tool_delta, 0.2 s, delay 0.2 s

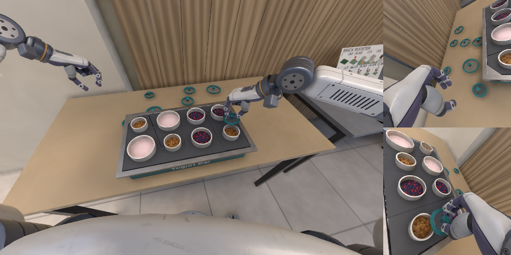R 162 361 351, 0 100 1, -82 -1 58, 10, tips 15 35 123, 24 61 125, 6 59 125, -10 42 56, -22 41 51. L -407 298 461, 0 100 -1, -68 0 -74, 33, tips 15 -22 124, 23 -70 126, 6 -71 125, -10 -40 66, -22 -39 60. Base. Camera 534, 0 78 62, 100 0 0

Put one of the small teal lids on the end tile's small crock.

R529478511500500487490t502516494i498490497m500493497r500500500l501499501 L500500499t501500500i500500500m500500500r500500500l500500500 B500500500
